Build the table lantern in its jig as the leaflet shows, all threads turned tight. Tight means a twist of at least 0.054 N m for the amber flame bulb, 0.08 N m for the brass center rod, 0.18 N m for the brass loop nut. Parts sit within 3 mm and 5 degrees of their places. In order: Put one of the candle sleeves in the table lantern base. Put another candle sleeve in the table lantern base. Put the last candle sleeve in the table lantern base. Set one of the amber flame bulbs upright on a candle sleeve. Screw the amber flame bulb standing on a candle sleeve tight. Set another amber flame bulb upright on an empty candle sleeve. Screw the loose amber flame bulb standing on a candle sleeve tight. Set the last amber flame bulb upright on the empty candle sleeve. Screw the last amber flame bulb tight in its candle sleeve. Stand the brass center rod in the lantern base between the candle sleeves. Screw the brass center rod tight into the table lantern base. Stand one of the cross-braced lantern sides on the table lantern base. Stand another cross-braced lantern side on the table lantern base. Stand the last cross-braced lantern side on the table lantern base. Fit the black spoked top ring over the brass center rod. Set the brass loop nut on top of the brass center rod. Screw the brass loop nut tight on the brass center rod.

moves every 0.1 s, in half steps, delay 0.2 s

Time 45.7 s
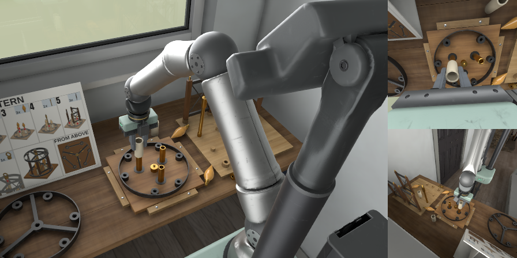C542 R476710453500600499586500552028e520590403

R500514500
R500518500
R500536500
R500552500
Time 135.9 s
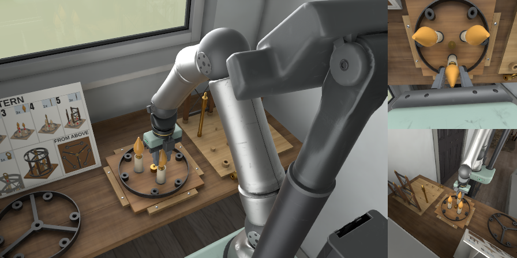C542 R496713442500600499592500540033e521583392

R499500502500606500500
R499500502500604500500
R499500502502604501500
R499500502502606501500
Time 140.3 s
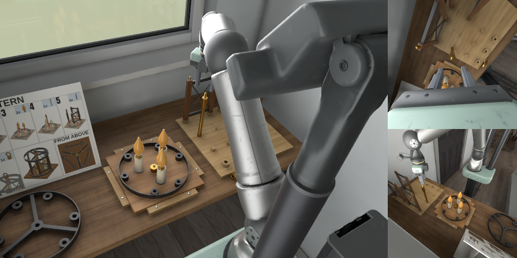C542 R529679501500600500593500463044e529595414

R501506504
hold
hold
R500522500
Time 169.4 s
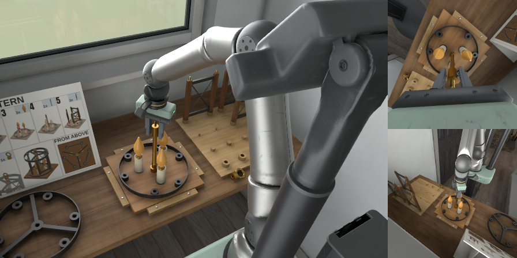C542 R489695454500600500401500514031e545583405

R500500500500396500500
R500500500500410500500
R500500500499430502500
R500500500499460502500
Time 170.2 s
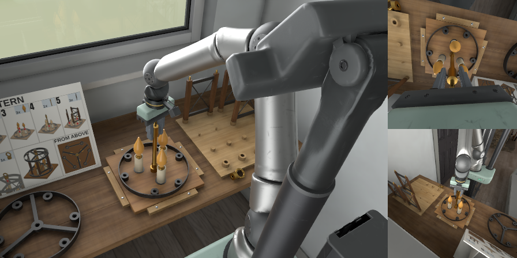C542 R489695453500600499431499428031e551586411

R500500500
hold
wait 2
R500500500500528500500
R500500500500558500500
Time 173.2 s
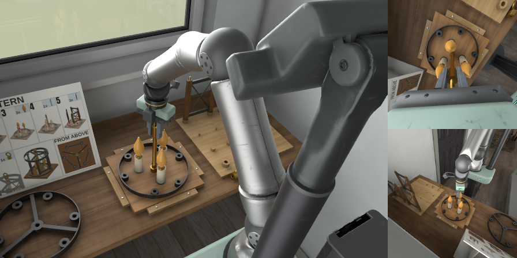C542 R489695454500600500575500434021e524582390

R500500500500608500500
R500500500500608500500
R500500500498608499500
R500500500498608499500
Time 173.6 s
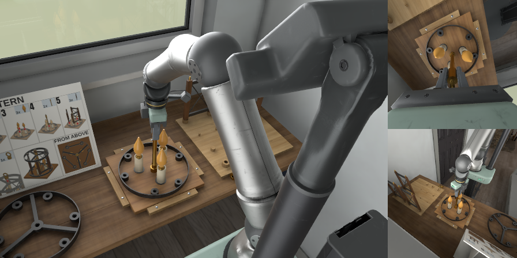C542 R489695454500600500502500400021e518583387

R500500500500608500500
R500500500498604499500
R500500500498590499500
R500500500498572499500e469514485
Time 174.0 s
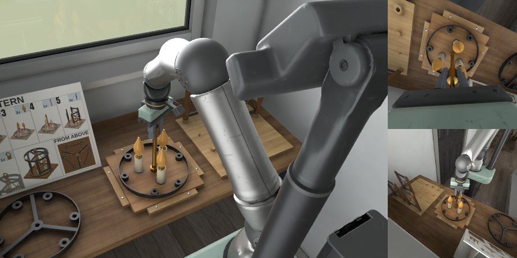C542 R489695454500600500430500429021e513585383

R500500500498542499500
hold
hold
hold
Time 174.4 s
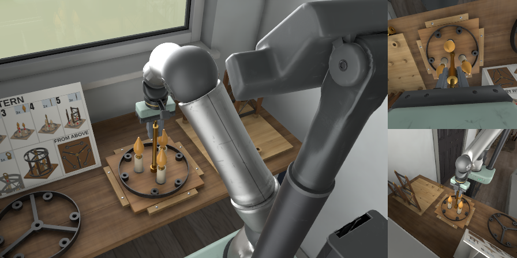C542 R489695454500600499410500456021e508587381

R500500500500500500513
hold
hold
hold
hold
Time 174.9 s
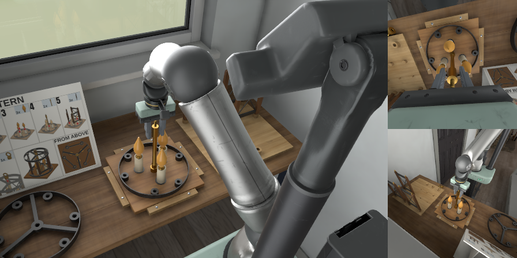C542 R489695454500600500410500456034e508587381

hold
R500500500500500500466
hold
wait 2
R501500498500506500500e493504496
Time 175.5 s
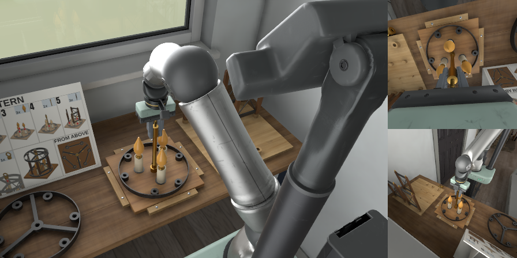C542 R489695454500600500410500456020e508587381

R501500498500514500500e481510488
R500500500500522500500e471514485
R500500500500494500500e508496507
hold
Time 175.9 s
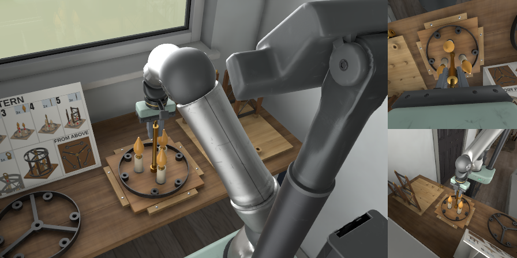C542 R489695453500600500407500462021e505588379

hold
hold
hold
R500500500500508500500e490506493
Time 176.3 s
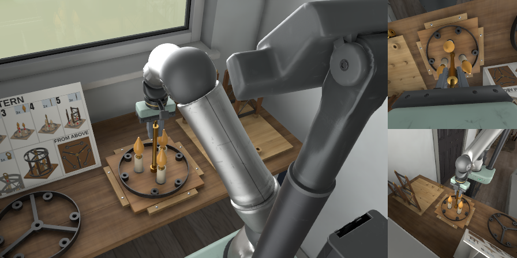C542 R489695453500600500409500459021e508587380

R500500500500518500500e477512487
R500500500500526500500e470516483
R500500500500528500500e470518483
R500500500500528500500e471520485
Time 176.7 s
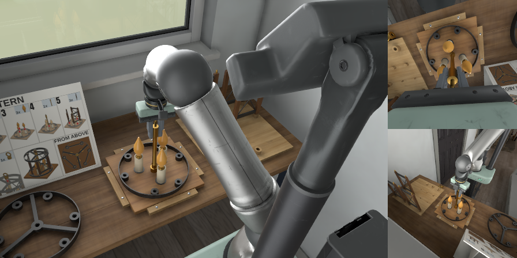C542 R489695453500600499406500466021e504589378

R500500500500524500500e464524481
R500500500500518500500e462528481
R500500500500514500500e469526485
R500500500500510500500
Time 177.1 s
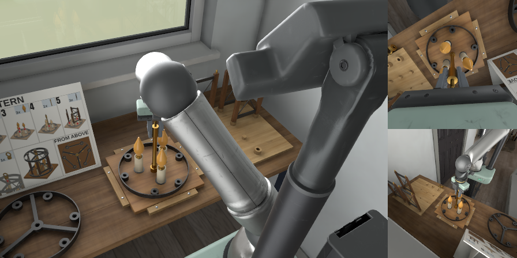C542 R489695453500600500401500484021e496594374

R500500500500506500500e485512494
R500500500500504500500
hold
hold
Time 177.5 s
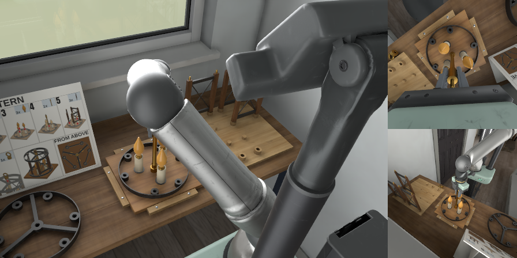C542 R489695454500600500400500490021e493597372

R500500500500500500513
hold
hold
hold
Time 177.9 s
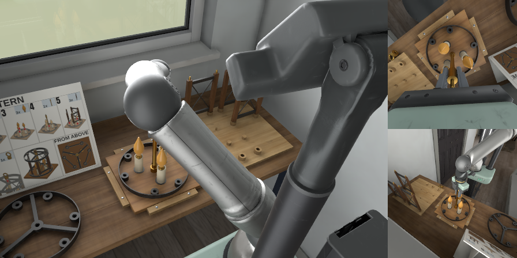C542 R489695454500600500400500490034e493597372

R500486500
R500460500e499498483
R501438502e496498478
R504428507e501496482
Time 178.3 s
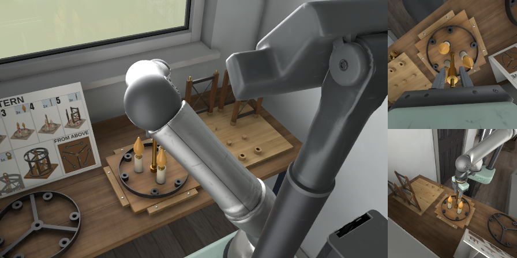C542 R489693454500600500400500490034e493597371

R518434524501498498500e498504499
R535454545501490496500e488516526
R549476566502476492497e496516551
R561490582503460488500e508512567
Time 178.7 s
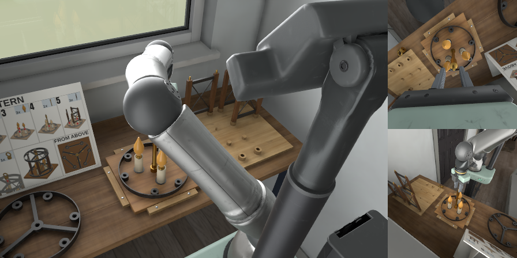C542 R492678457501600500401501489034e492598371

R567494590504446485500
R569498593506436481500
R569498593504432478500
R571498593501428475500
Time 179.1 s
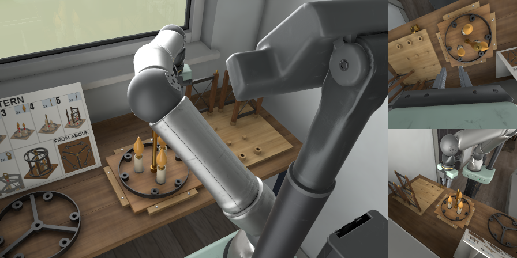C542 R505676476510599504410511457031e495600386

R571498592497426474500
R571496592496426472500
R569496591494426469500
R569496591491426466500
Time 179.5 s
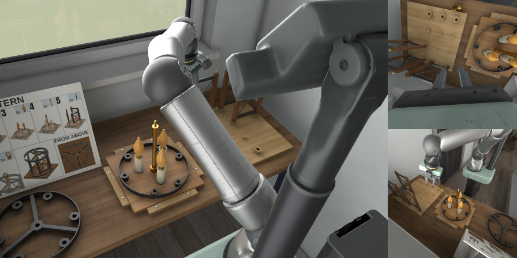C542 R521675496523596513449523417031e501604401

R571498592487430465500e527534564
R571498592485434466500e531540565
R570502589484438468500
R572502590484444468500
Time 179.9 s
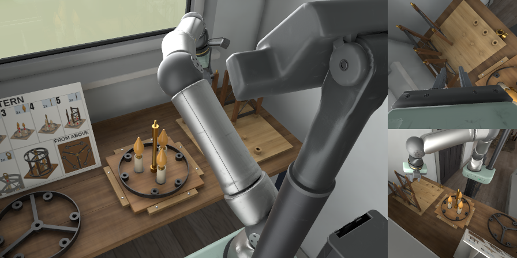C542 R536675516538590522506521402031e507611416

R570502589486454471500
R569506587488464478500
R563510579494478486500
R555514568498490493500
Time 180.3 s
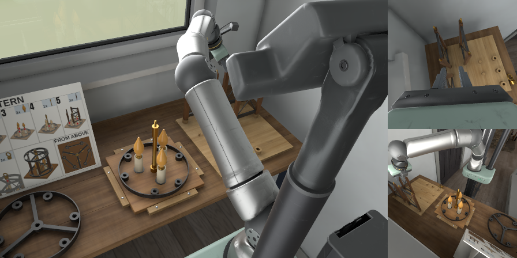C542 R552675536548583528546503411031e519622432

R543520554
R531526536
R517524520
hold
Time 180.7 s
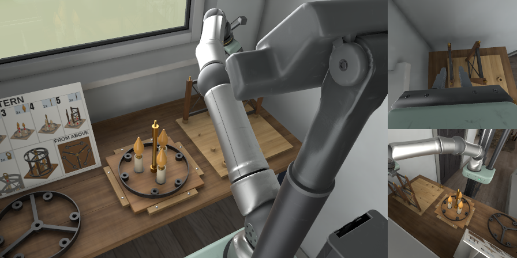C542 R563679550550582529552499415031e533634443

R502502501
hold
hold
R505518504
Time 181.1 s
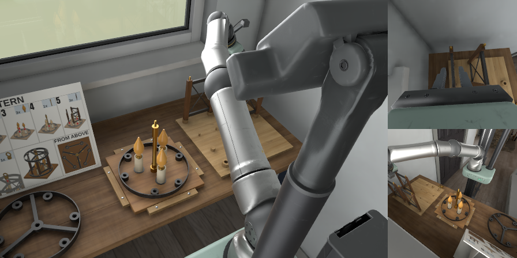C542 R564681551549582529552499415031e534635443

R508536507
R510542507500502500500
R511536505
R507528504
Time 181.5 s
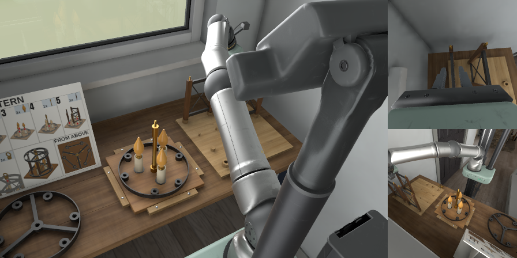C542 R566686552549582529552499415031e535639445

R505518504
R501508502
hold
hold
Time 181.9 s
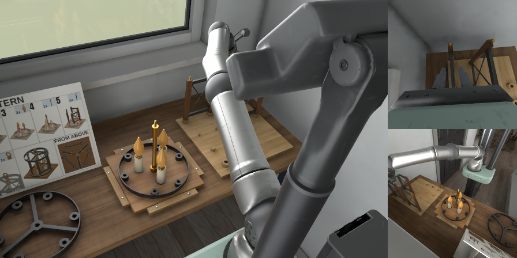C542 R567692553550582529551499414031e536641445

R500500500500500500469
hold
hold
hold
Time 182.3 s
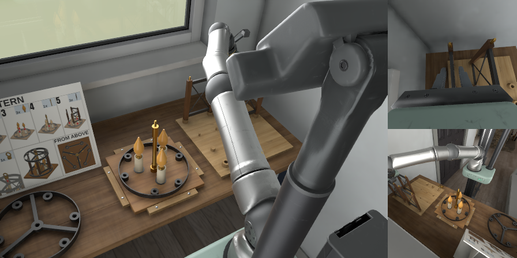C542 R567692553550582529551499414009e536641445

hold
hold
R499476498
R498454493
R487446471
